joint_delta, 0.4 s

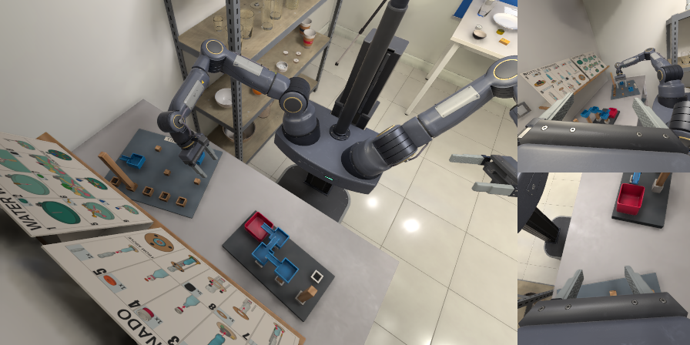R joints 68 54 75 87 137 -84 -92, 444 -332 151, -9 48 -87, 98 20 0, 76. L joints -19 -32 -60 102 42 102 58, 233 349 475, 44 -89 -7, -84 -39 -39, 110. Torso joints 510. Base. Camera 813 100 1021, -45 -26 -86, -56 83 4

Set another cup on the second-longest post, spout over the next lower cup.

R569544485404477415330500 B500500500
